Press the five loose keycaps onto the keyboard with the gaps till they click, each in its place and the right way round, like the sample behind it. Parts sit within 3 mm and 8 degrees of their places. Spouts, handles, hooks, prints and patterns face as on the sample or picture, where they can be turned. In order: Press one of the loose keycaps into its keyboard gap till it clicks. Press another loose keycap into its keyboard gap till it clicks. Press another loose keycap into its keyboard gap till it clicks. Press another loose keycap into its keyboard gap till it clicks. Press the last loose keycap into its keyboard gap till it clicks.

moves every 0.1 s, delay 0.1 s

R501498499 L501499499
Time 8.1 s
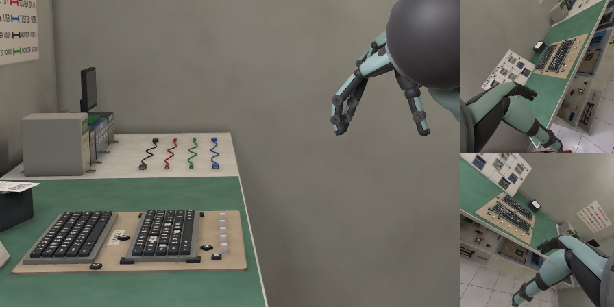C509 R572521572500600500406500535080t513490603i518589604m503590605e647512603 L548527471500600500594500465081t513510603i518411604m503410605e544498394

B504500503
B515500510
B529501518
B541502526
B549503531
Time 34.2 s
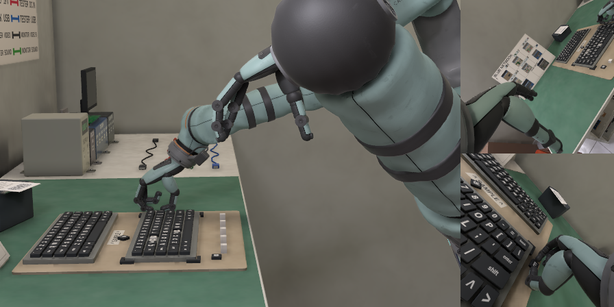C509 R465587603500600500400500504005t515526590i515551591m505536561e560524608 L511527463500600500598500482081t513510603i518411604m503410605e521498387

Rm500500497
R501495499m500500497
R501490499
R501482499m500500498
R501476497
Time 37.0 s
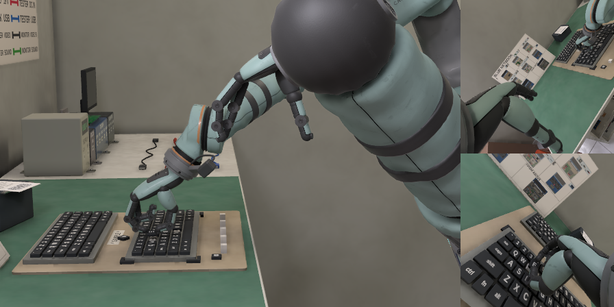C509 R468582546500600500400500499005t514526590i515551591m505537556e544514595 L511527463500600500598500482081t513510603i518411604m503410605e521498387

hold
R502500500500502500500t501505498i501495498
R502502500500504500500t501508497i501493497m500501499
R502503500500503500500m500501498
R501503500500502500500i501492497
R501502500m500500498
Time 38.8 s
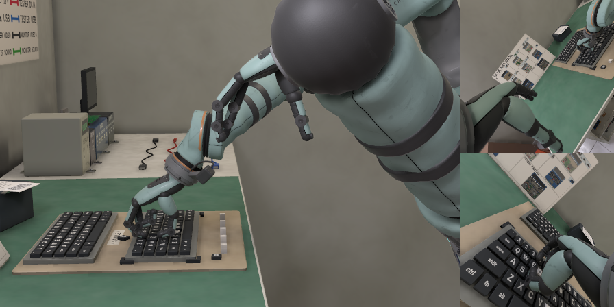C509 R468584547500600500400500504009t515524591i515554591m505537554e543515595 L511527463500600500598500482081t513510603i518411604m503410605e521498387

R501496499
Ri501495500
R501499500i500495500
R501501500t500502500i500495500
R501502500t500502500i500495500
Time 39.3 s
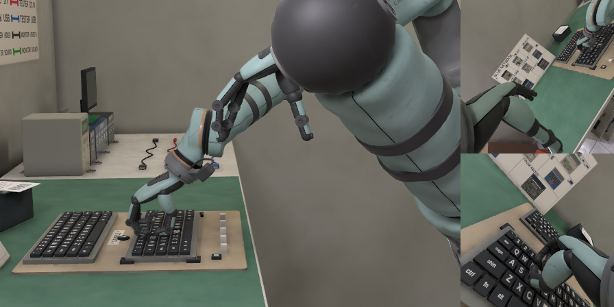C509 R468583547500600500400500504000t515529591i516548592m505536562e543515595 L511527463500600500598500482081t513510603i518411604m503410605e521498387

R501505500t500504500
R502508499t500504500
R502512500t500504500
R501514500
R501515500t500503501
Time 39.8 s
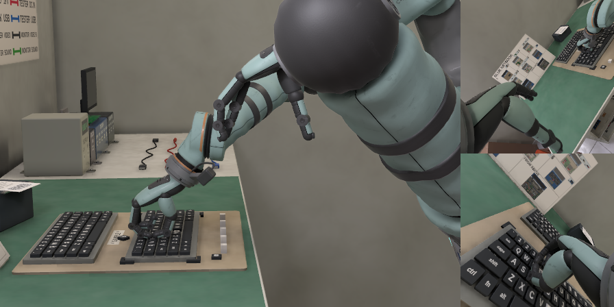C509 R468584546499600500400499504000t514533590i516544591m506536562e543516595 L512527463500600500598500482081t513510603i518411604m503410605e521497387

Ri500498501
hold
hold
R501500501i499502502e500496498
R501487501500499498500t501499501i500501501
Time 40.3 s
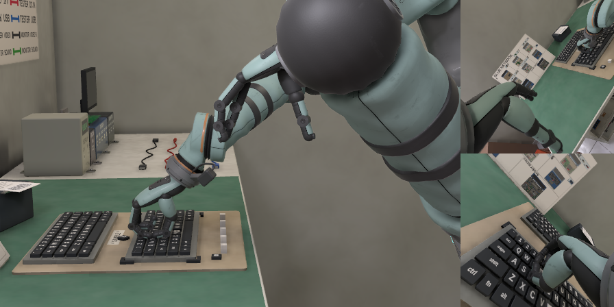C509 R468585546499600500400499504000t514534589i516544590m506536562e542516595 L512527463500600500598500482081t513510603i518411604m503410605e521498387

R499484502500495500500t500496500i499504501
R498485503500489501500t500491500i499508500
R496490505501480500500t499489500i498512500
R493495507501472500500t500490501i499510500
R489498508500468500500t500494500
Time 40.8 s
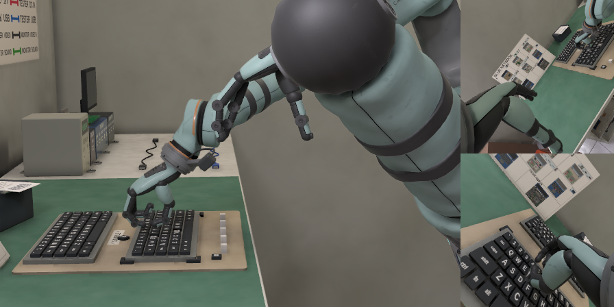C509 R467579548500600500401500486004t514527590i515552591m506536562e546515597 L511527463500600500598500482081t513510603i518411604m503410605e521497387

R488499509500467500500
R489499509500467500500
R490499508500467500500
R490499507500467500500
R490499507500467501500
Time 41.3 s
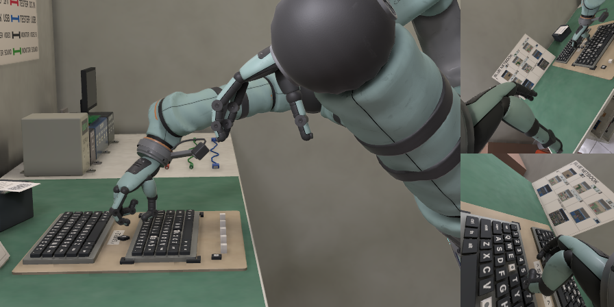C509 R460579553501600500427501432013t514522590i514558591m505536562e542526599 L511527463500600500598500482081t513510603i518411604m503410605e521497387

R491499507500468501500
R491499506500471500500e472527476
R494500504500478500500e476525478
R497502503500486500500e483517482
R499500502501493500500
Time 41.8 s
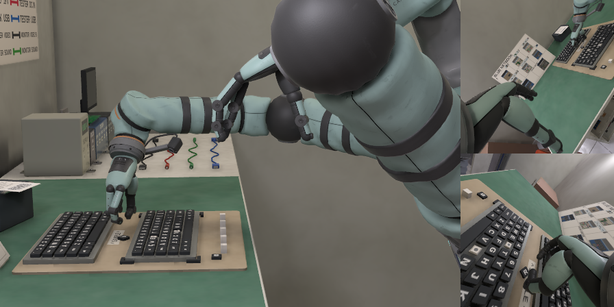C509 R455579557500600499474499403013t514521590i514558591m505536562e530539590 L511527463500600500598500482081t513510603i518411604m503410605e521498387

hold
hold
Re497506496
R501500500
hold
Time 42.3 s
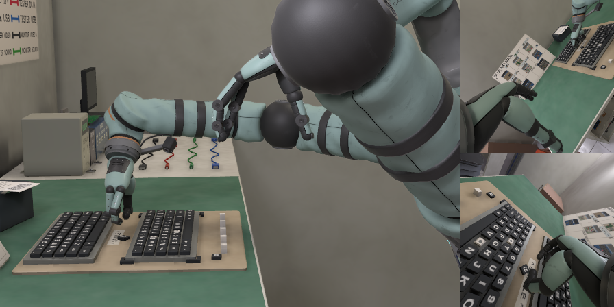C509 R454580557500600500480500402013t514521590i514558591m505536562e528541588 L511527463500600500598500482081t513510603i518411604m503410605e521497387

hold
hold
hold
R502503499500499500500
R502508499500498500500
R501510499500498500500
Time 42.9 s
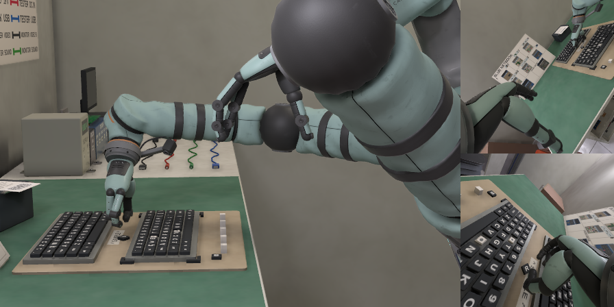C509 R454581557500600500481500402013t514521590i514558591m505536562e528542587 L511527463500600500598500482081t513510603i518411604m503410605e521497387

R501510499e497513496
R502508499e497514497
R502506499t500503500i500497500e498510496
R502503500t500505500i500495500
R502502500
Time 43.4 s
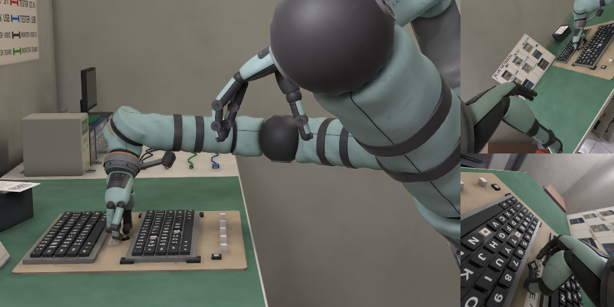C509 R454587557501600500482500402011t514522590i514556591m505536562e528547587 L511527463500600500598500482081t513510603i518411604m503410605e521498387

Ri500495500
Ri500495500
Ri500497500
Rt500499499i500499499m500500499
Rt500500498i500499498m500500497
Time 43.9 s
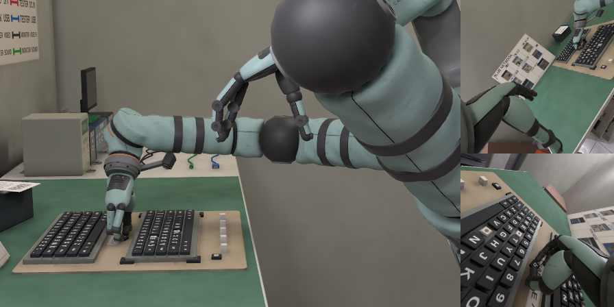C509 R454587557500600500482500402006t514526591i515551592m505536562e528547587 L511527463500600500598500482081t513510603i518411604m503410605e521497387

Rt501502499i501497499
Rt501503499m500500497
Rm500500497
hold
Rt500503499m500500498
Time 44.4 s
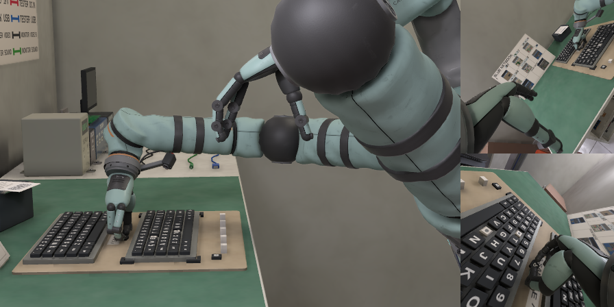C509 R454587557500600500482500402005t515525590i516550592m506537558e528547587 L511527463500600500598500482081t513510603i518411604m503410605e521497387

Rm500500498
Ri500497499
R501497500
R501493500
R502486499
R502478499e497496496
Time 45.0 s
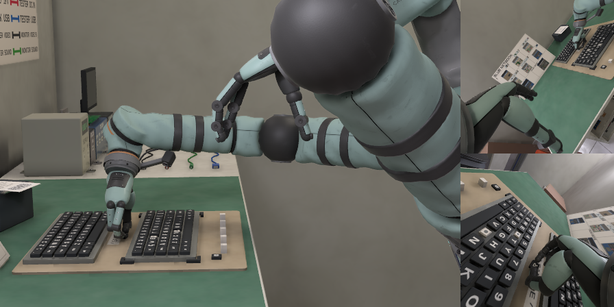C509 R454585557501600500482500402005t514526590i515550592m506537556e528547587 L511527463500600500598500482081t513510603i518411604m503410605e521498387

R502479499500503501500e498498498
R503489499500508500500
R505496499500516500500
R506499498500525500500
R506498497499530500500
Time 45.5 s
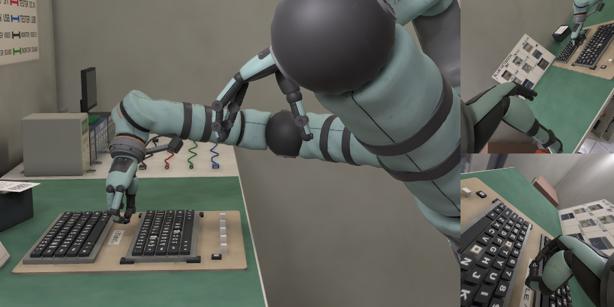C509 R455579557500600501464501407005t514526590i515550592m506537556e531545591 L511527463500600500598500482081t513510603i518411604m503410605e521497387

R507498497499532501500
R507498497500533501500
R507498497500533500500
R507498497499533500500
R507498497499533500500
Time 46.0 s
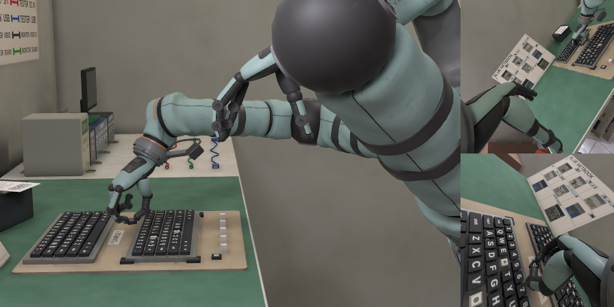C509 R458579555500600500417500445005t514526590i515550592m506537556e542541601 L511527463500600500598500482081t513510603i518411604m503410605e521497387

R506499497500533500500
R506498497500533500500
R507498497500533500500
R507498497500534500500e490487490
R506498497500534500500
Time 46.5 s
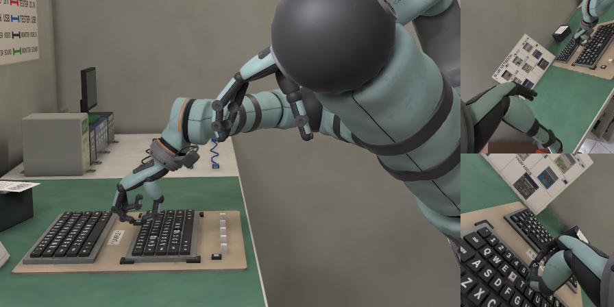C509 R462579554500600500400500505005t514526590i515550592m506537556e543534601 L511527463500600500598500482081t513510603i518411604m503410605e521497387

R506497497500533500500
R507498497500533500500
R507499497500534500500
R506499497500534500500
R506498496500533500500e482482473
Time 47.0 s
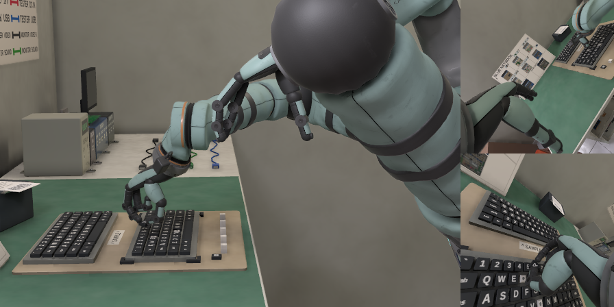C509 R465579553500600500423500564005t514526590i515550592m506537556e536527593 L511527463500600500598500482081t513510603i518411604m503410605e521497387

R507498497500533500500e484478471
R507498497500534500500e484483470
R506498497500533500500
R506498497500530500500e488483470
R506500498500525500500t501503499e493476466
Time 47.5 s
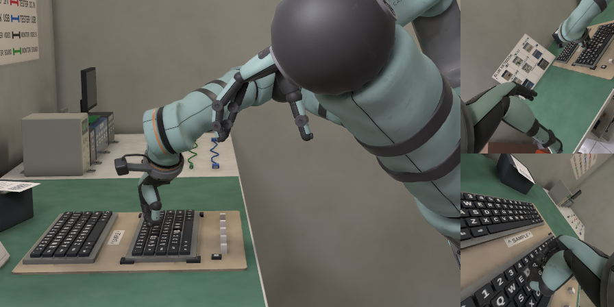C509 R468579551500600500475500597005t514526590i515550592m506537556e528517579 L511527463500600500598500482081t513510603i518411604m503410605e521498387

R505502499500518500500e495476466
R503503499500511500500e496487476
R501502500
R501502501
hold
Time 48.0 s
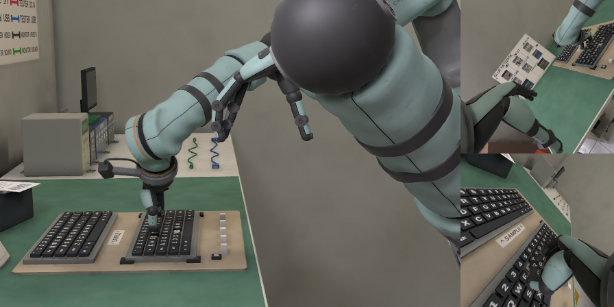C509 R469581551500600500499500600005t515526590i515550592m506537556e526507566 L511527463500600500598500482081t513510603i518411604m503410605e521497387

hold
hold
R501501500t501504498
R501503500t502507497i501494497m500501499
R501504500t501508497i501493496
R501503500t501509497i501492496m500501498
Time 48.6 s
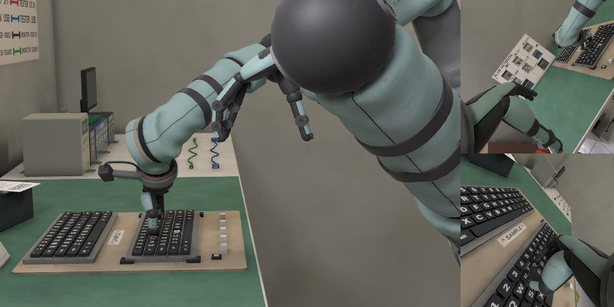C509 R469582551500600500498500600005t515526590i515550592m506537556e526508566 L511527463500600500598500482081t513510603i518411604m503410605e521498387

R501502500
R501501500t501507497i501494497
Rt500502499i500498499m500500501
Rt500499500i500501500
Rt500498500
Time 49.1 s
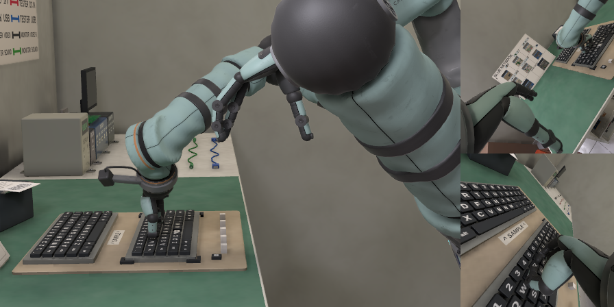C509 R469584551500600500498500600005t515526591i515550592m506538554e525509566 L511527463500600500598500482081t513510603i518411604m503410605e521498387

Rt500497500i500503500
hold
hold
R501498500t500498500
R501496500t500502500i500498500m500499508
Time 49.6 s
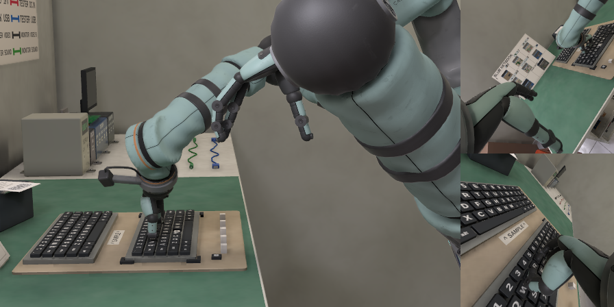C509 R469584551500600500498500600009t515523590i515553591m506538555e525509566 L511527463500600500598500482081t513510603i518411604m503410605e521498387

R502496500t500505500i500496500
R502496500i500495500
Rt500504500i501495500
Rt500503500i501495500
R502501500i501495500
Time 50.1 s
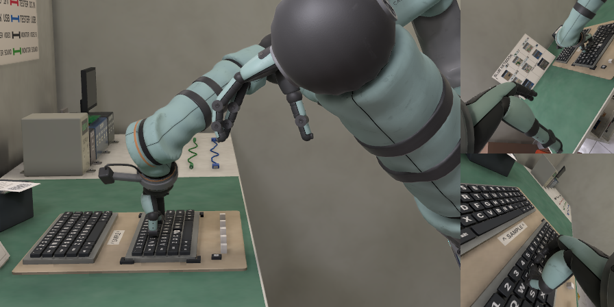C509 R469583551500600500498500600002t515528591i516548592m506537563e525509566 L511527463500600500598500482081t513510603i518411604m503410605e521498387

R502503500t499503500i500495500
R501505500t500504500i500497500
R501508500t500504500e496505496
R501512501t500504500e495506495
R501515501
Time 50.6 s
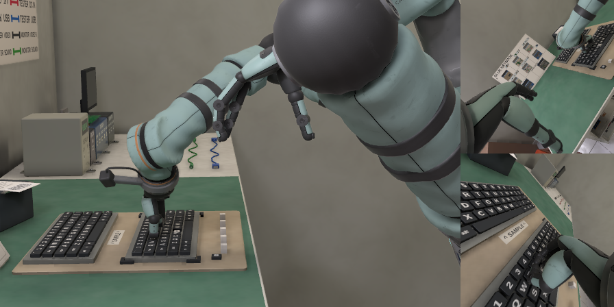C509 R469584550499600500498500600000t515532590i516543590m506537563e525509565 L512527463500600500598500482081t513510603i518411604m503410605e521498387

hold
hold
hold
hold
R501500502t501499501i500501502
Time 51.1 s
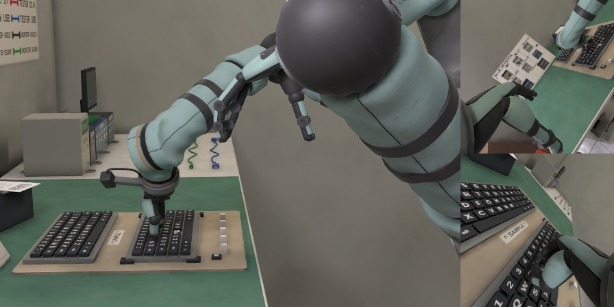C509 R469585550499600501498499600000t514533589i516543589m506537563e525509565 L512527463500600500598500482081t513510603i518411604m503410605e521498387

R502487501499499499500t501502500i500499501m500500499
R508483495500497500500t500498500i499503501
R520485487500494500500t500493501i499509501
R533490477500489500500t499489501i498513501e512478495
R542494469500485500500t499490501i498512500e515470485
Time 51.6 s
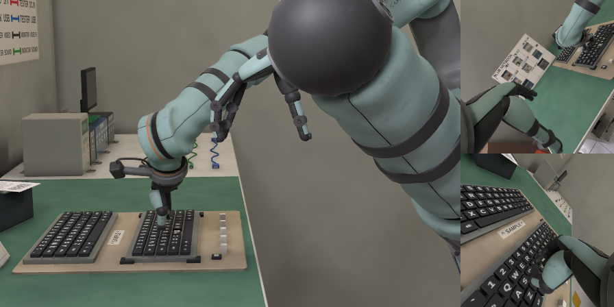C509 R474580547500600500491500600000t515529590i515548591m506537562e528504566 L511527463500600500598500482081t513510603i518411604m503410605e521498387

R544497467500484500500i499507500e515471479
R541499469500485499500e514475477
R531500477500489499500t500499500e510482480
R521501485500493499500e505490485
R511501493499496499500e502496491
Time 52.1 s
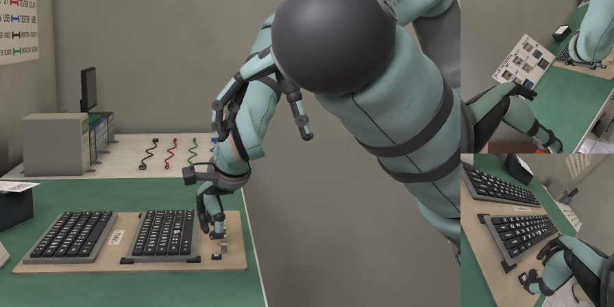C509 R494579531499600501466499594013t514521591i514557592m506537562e537489555 L511527463500600500598500482081t513510603i518411604m503410605e521498387

R504501498e499501497
hold
hold
R501499500
hold
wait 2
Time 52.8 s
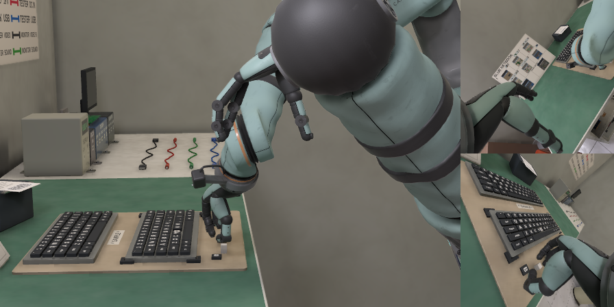C509 R496580530500600500464500593013t514521591i514557592m506537562e538487553 L511527463500600500598500482081t513510603i518411604m503410605e521498387

R502504500500505500500e498499485
R502508500500510500500e498497472
R501510500500510500500e497500474
R501510500500507500500e495503480
R501509500e495504487
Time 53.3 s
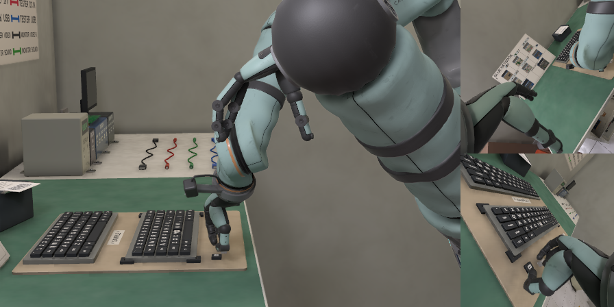C509 R496584529500600500476500597013t514521591i514557592m506537562e537486544 L511527463500600500598500482081t513510603i518411604m503410605e521498387

R501506501t500503500i500497500
R501504501t501505500i501495500
R501502501
Ri501495500
Rt500502500i500495500
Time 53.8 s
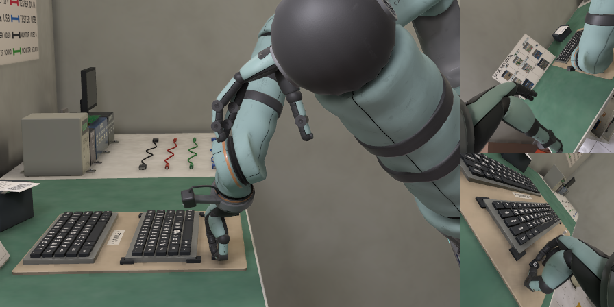C509 R496587529500600500477500597007t515525591i515553592m506537562e536487541 L511527463500600500598500482081t513510603i518411604m503410605e521498387

Rt500497500i500499500
Rt500500499i500498499m500500499
R501499500t500501498i500499498m500500497
Rt500503499i500497499
Rm500500497
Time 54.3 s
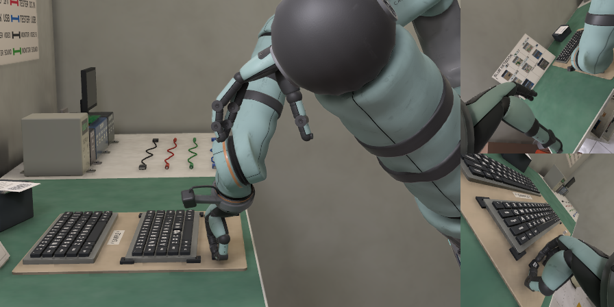C509 R496587529500600500477500597006t515525590i515551591m506537560e536487541 L511527463500600500598500482081t513510603i518411604m503410605e521498387

Rm500500497
Ri500497499
R501495500t500503499m500500498
R501490500
R501483501
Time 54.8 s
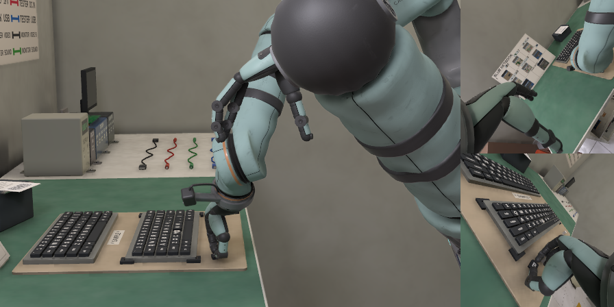C509 R496586529500600500477500597005t515525591i515550591m506537557e536487541 L511527463500600500598500482081t513510603i518411604m503410605e521498387

R501478502500499500500e508494511
R499483504500495500500e502500520
R496492509500489500500e496507530
R491498516500481500500e493516548
R488500521500473500500e495524561
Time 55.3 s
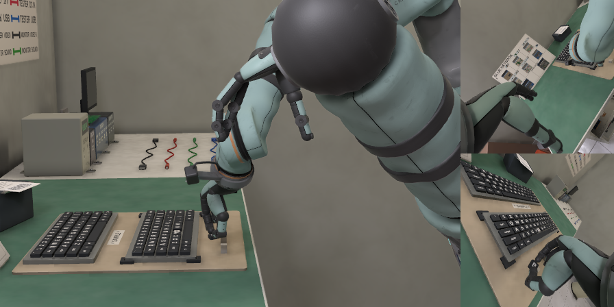C509 R494579532500600500465500594005t515525591i515550591m506537556e539485550 L511527463500600500598500482081t513510603i518411604m503410605e521498387

R486499524500470501500e501530566
R486498525500469501500e509531563
R487499525500469501500
R487499524500469501500
R486498524500469500500
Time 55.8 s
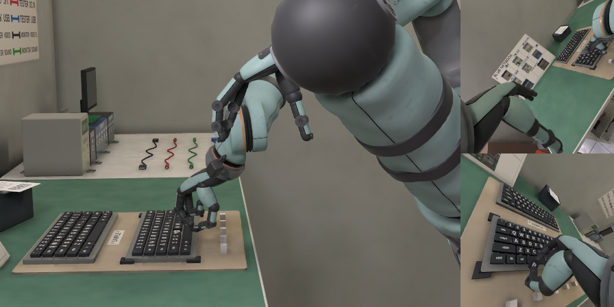C509 R486579545500600500419500559005t515525591i515550591m506537556e543499583 L511527463500600500598500482081t513510603i518411604m503410605e521498387

R486499524500469500500
R486499523500470501500
R488499520500472501500
R491502515500479500500
R494504510500486500500
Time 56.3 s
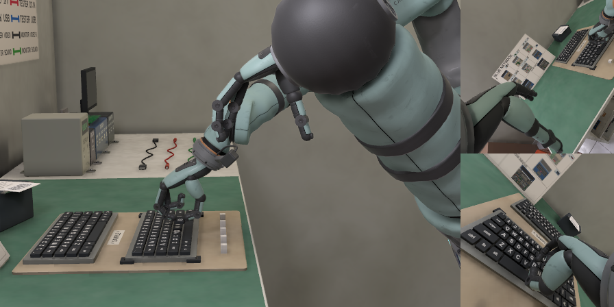C509 R479579557500600500400500508005t515525591i515550591m506537556e556512602 L511527463500600500598500482081t513510603i518411604m503410605e521498387

R498504504500493500500
R500502500
R501500499
hold
hold
R501501499t501505498i501496499
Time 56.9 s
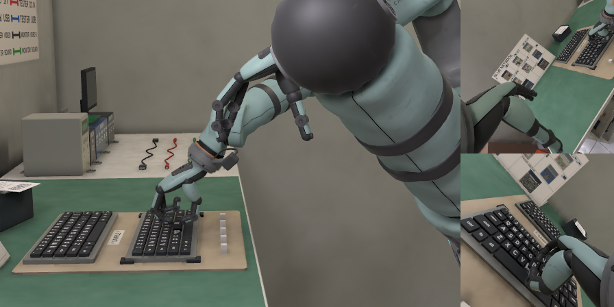C509 R477581559500600500400500499005t515525591i515550591m506537556e557514604 L511527463500600500598500482081t513510603i518411604m503410605e521498387

R501503499t501507497i501494498m500500499
R501504499t501508497i501493497m500501498
R501503500t501509496i501492496m500500498
R501502500m500500498
Rt500507497i501494497m500500499
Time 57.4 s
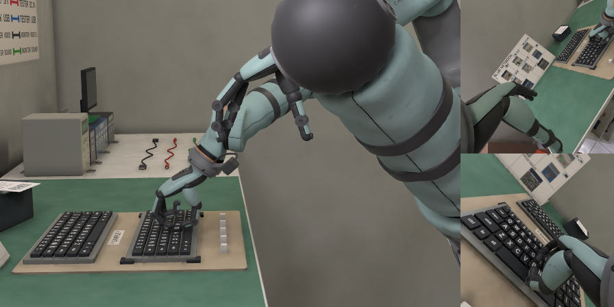C509 R477584559500600500400500499005t515526591i515550592m506537555e557515604 L511527463500600500598500482081t513510603i518411604m503410605e521498387

R501500499t500502499i500498499m500501500
Rt500499500i500501500m500500501
Rt500498500i500502500
Rt500498500i500503500
Rt500497500
